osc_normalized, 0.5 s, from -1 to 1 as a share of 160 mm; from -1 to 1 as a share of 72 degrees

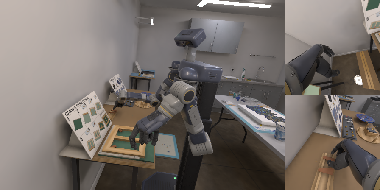R 583 -273 47, 46 -6 -88, -14 -99 0, 13, tips 15 27 124, 15 67 125, 6 44 74, -10 40 66, -21 39 59. L 270 554 281, 1 0 -100, -92 -39 -1, 58, tips 15 -10 125, 23 -83 125, 7 -83 125, -10 -40 66, -22 -39 59. Base. Camera 274 1039 626, 4 -95 -31, -99 -7 9

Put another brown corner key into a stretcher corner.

[-0.005, 0.004, -0.138, -0.005, -0.004, -0.001, 0.72, 0.000, 0.000, 0.000, 0.000, 0.000, 0.000, 0.000, 0.000, 0.000, 0.000, 0.000, 0.000, 0.000, 0.000, 0.000, 0.000, 0.000, 0.000, 0.000, 0.000, 0.000, -0.22, 0.000, 0.000, 0.000, 0.000, 0.000, 0.000, 0.000, 0.000, 0.000, 0.000, 0.000, 0.000, 0.000, 0.000, 0.000, 0.000, 0.000, 0.000]
